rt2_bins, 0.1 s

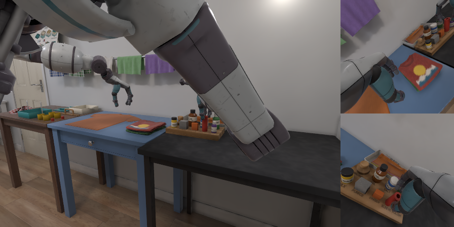R 801 -24 900, 1 -2 -100, 99 10 0, 42, tips 21 27 153, 30 89 155, 5 89 154. L 633 433 956, 0 0 -100, -99 15 0, 60, tips 22 -18 153, 30 -98 154, 6 -98 154. Base. Camera -110 -418 1120, 81 55 -21, 56 -83 -1

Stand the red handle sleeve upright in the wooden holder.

0 126 126 138 129 128 129 165 128 128 128 128 128 128 128 128 128 128 128 128 128 128 128 125 128 128 128 128 128 128 128 128 128 128 128 128
